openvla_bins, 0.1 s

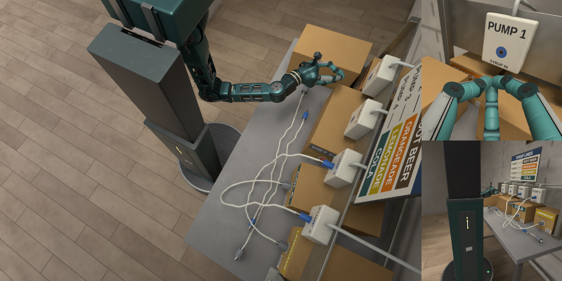R 487 -245 878, 100 4 -1, -4 100 4, 0, tips 0 -8 153, 7 4 153, -6 4 154. Base. Camera 1028, -11 -33 -94

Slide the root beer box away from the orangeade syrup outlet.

128 128 128 128 128 128 0 128 128 128 128 128 128 128 128 128 136 128 128
